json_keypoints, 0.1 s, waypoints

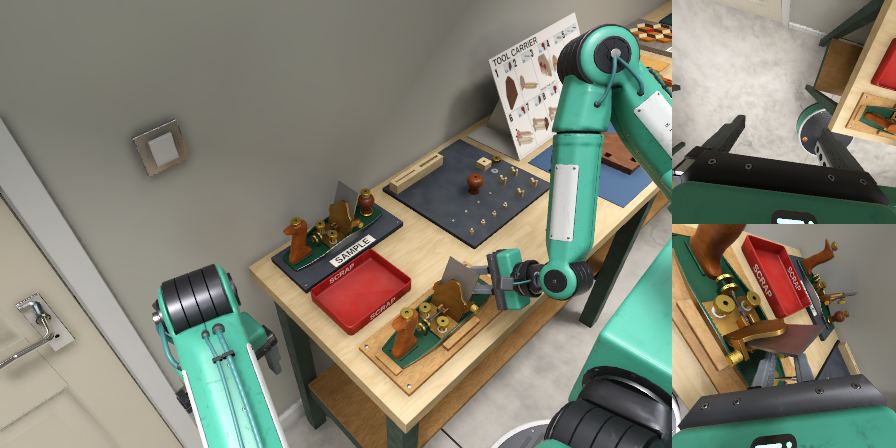R 424 18 83, 82 16 -55, 56 -33 76, 24. L 463 528 260, 0 0 -100, 0 -100 0, 110. Base. Camera 90 627 894, 56 -46 -69, -69 -72 -9
{"right": {"points": [325.5, -0.4, 148.1, 412.0, 25.6, 66.2, 436.6, 11.3, 99.2]}, "left": {"points": [463.5, 527.8, 379.8, 463.3, 462.6, 259.9, 463.2, 592.6, 259.7]}, "base": [0.0, 0.0, 0.000]}

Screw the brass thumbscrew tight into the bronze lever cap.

{"right": {"points": [346.1, -8.9, 169.2, 417.5, 21.2, 77.1, 432.5, 15.5, 89.0]}, "left": {"points": [463.4, 528.3, 379.5, 463.3, 463.3, 259.5, 463.2, 593.3, 259.5]}, "base": [-0.1, -0.1, 0.000]}
